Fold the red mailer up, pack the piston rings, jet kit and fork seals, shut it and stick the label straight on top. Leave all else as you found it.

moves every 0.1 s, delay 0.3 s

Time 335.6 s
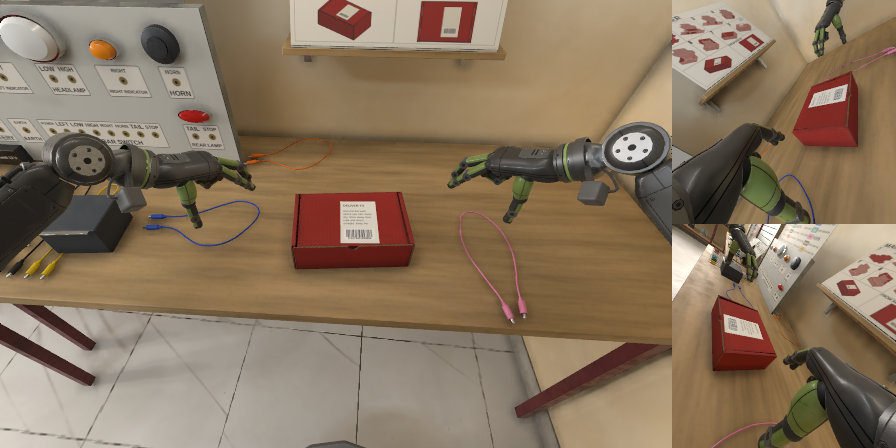C547 R570600365480597515424475561096t515488623i524606624m507606625r490540566l478539560e620583278 L447601363520597515427525436096t515512623i524394624m507393625r490459566l479461560e383576278

hold
hold
hold
hold
hold
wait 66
done
